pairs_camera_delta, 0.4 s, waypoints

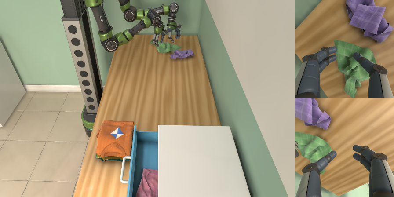R 86 -424 1717, 2 74 67, -61 54 -58, 40, tips 0 -29 146, 12 28 147, -12 28 147. L 225 -489 1846, 30 71 63, -65 64 -40, 40, tips 0 29 146, 12 -28 147, -12 -28 146. Base. Camera 1765, -1 -74 -67

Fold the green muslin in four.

R: position x=+1 y=+4 z=+4 grip=-1 thumb thumb_x=+0 thumb_y=+1 thumb_z=+0 index index_x=+0 index_y=+0 index_z=+0 middle middle_x=+0 middle_y=+0 middle_z=+0 | L: position x=+0 y=+5 z=+4 grip=-1 thumb thumb_x=+0 thumb_y=+0 thumb_z=+0 index index_x=+0 index_y=+0 index_z=+0 middle middle_x=+0 middle_y=+0 middle_z=+0
